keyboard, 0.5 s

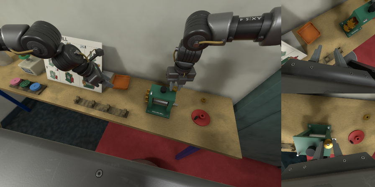R 168 458 363, 0 100 0, 100 0 1, 27. L -153 438 384, 45 86 24, 48 0 -88, 41. Base. Head 12 54. Camera 1483, 0 81 58, 100 0 0

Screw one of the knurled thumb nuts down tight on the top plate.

R> z15
